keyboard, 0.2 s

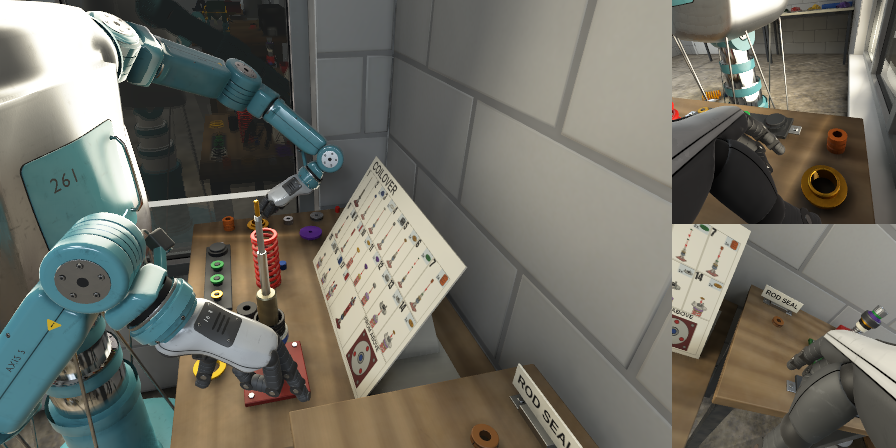R -95 409 328, 2 99 14, 99 0 -16, 72, tips 15 -12 123, 16 105 124, 6 44 74. L -177 564 1011, -44 82 37, 64 0 77, 50, tips 15 -3 124, 15 -90 125, 6 -44 74. Base. Camera 1329, 0 51 86, 100 0 0

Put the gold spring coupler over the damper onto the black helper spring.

R> x1 L> a10 f9 w5
